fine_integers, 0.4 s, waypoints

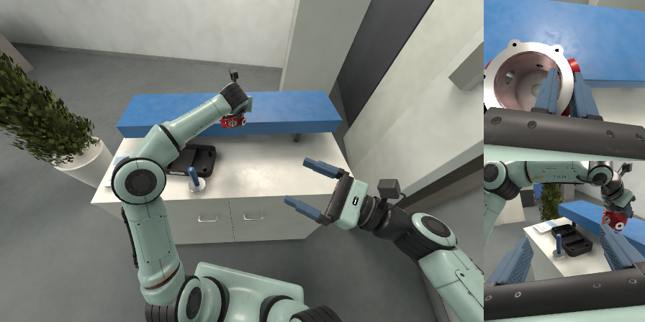R 251 -74 1272, 37 93 -7, 92 -35 20, 94. L 600 137 1196, 76 7 -65, 9 -100 0, 21. Camera 28 15 1615, 59 12 -80, 20 -98 0
25090,-7366,127151,-14697,-12310,-15691,9400,60021,13713,119640,-28195,-1345,-12945,2100

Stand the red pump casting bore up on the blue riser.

25103,-7368,127183,-14674,-12316,-15671,9400,69311,17282,118207,-28817,1968,-13433,0
